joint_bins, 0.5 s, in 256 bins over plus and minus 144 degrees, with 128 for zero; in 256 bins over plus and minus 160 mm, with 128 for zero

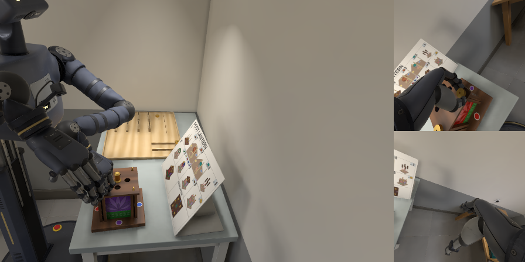R joints 94 95 -63 127 82 -90 45, 399 -422 417, 0 0 -100, 97 -26 0, 96, tips 15 -12 123, 21 106 124, 4 106 125, -13 107 122, -28 104 102. L joints 60 -10 -90 106 25 -105 90, 347 -180 171, 0 -1 -100, -97 23 0, 19, tips 15 -30 124, 23 -64 125, 6 -65 125, -10 -40 65, -21 -39 59. Torso joints 766. Base. Camera 614 -836 817, 5 87 -50, 99 1 11

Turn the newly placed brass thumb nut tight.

128 128 128 128 128 128 128 255 128 128 128 128 128 128 128 128 128 128 128 128 128 128 128 136 139 127 129 149 163 83 6 128 123 126 128 131 127 128 130 127 128 128 125 129 127 125 127 128 128 128
